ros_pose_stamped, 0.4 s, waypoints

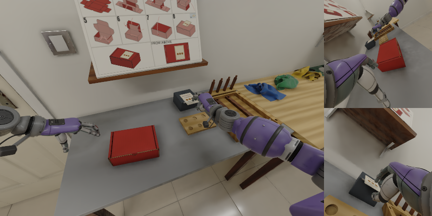R 624 -339 91, 67 2 -74, 74 3 67, 31, tips 15 24 124, 24 70 125, 6 70 125, -10 40 66. L 513 211 107, 4 -11 -99, -35 93 -11, 96, tips 15 13 123, 24 -106 124, 6 -107 126, -10 -40 66. Base. Head -15 42. Camera 163 -22 531, 72 -19 -67, -26 -97 0
right_pose: {position: {x: 0.6236, y: -0.3394, z: 0.0910}, orientation: {x: 0.646, y: 0.674, z: 0.257, w: 0.250}}
right_gripper: {position: 0.0311}
right_thumb: {thumb_x: 0.0149, thumb_y: 0.0238, thumb_z: 0.1243}
right_index: {index_x: 0.0237, index_y: 0.0696, index_z: 0.1252}
right_middle: {middle_x: 0.0065, middle_y: 0.0701, middle_z: 0.1251}
right_ring: {ring_x: -0.0101, ring_y: 0.0403, ring_z: 0.0664}
left_pose: {position: {x: 0.5127, y: 0.2109, z: 0.1069}, orientation: {x: -0.178, y: 0.982, z: -0.055, w: 0.011}}
left_gripper: {position: 0.0960}
left_thumb: {thumb_x: 0.0152, thumb_y: 0.0125, thumb_z: 0.1227}
left_index: {index_x: 0.0237, index_y: -0.1060, index_z: 0.1242}
left_middle: {middle_x: 0.0062, middle_y: -0.1067, middle_z: 0.1256}
left_ring: {ring_x: -0.0099, ring_y: -0.0403, ring_z: 0.0659}
base: {forward: 0.0000, left: 0.0000, turn_left: 0.000}
head: {pan: -0.262, tilt: 0.732}

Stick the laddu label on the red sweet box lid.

right_pose: {position: {x: 0.6512, y: -0.3366, z: 0.0811}, orientation: {x: 0.646, y: 0.674, z: 0.257, w: 0.250}}
right_gripper: {position: 0.0203}
right_thumb: {thumb_x: 0.0150, thumb_y: 0.0291, thumb_z: 0.1243}
right_index: {index_x: 0.0237, index_y: 0.0640, index_z: 0.1252}
right_middle: {middle_x: 0.0065, middle_y: 0.0639, middle_z: 0.1251}
right_ring: {ring_x: -0.0093, ring_y: 0.0403, ring_z: 0.0660}
left_pose: {position: {x: 0.5132, y: 0.2105, z: 0.1072}, orientation: {x: -0.178, y: 0.982, z: -0.055, w: 0.011}}
left_gripper: {position: 0.0955}
left_thumb: {thumb_x: 0.0151, thumb_y: 0.0125, thumb_z: 0.1226}
left_index: {index_x: 0.0235, index_y: -0.1055, index_z: 0.1247}
base: {forward: 0.0000, left: -0.0001, turn_left: 0.000}
